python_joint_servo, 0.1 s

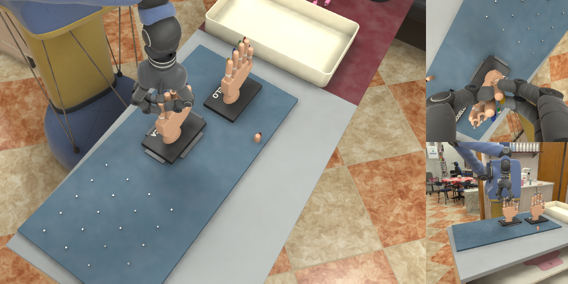R joints 128 24 -118 112 -70 29 -54, 682 -75 203, -3 -3 -100, -68 -74 4, 3, tips 0 -15 156, 15 9 158, -15 13 159. Torso joints 613. Camera 1225 -416 1101, -37 36 -85, 63 78 6
arm.servo_j([2.235, 0.426, -2.057, 1.947, -1.215, 0.514, -0.948])
arm.gripper.move(0.003)
arm.move_thumb(0.000, -0.015, 0.156)
arm.move_index(0.015, 0.009, 0.158)
arm.move_middle(-0.015, 0.013, 0.159)
torso.move(0.613)

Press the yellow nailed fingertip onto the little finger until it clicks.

arm.servo_j([2.219, 0.426, -2.062, 1.951, -1.207, 0.497, -0.942])
arm.gripper.move(0.000)
arm.move_thumb(0.000, -0.007, 0.154)
arm.move_index(0.015, 0.005, 0.157)
arm.move_middle(-0.015, 0.005, 0.156)
torso.move(0.612)
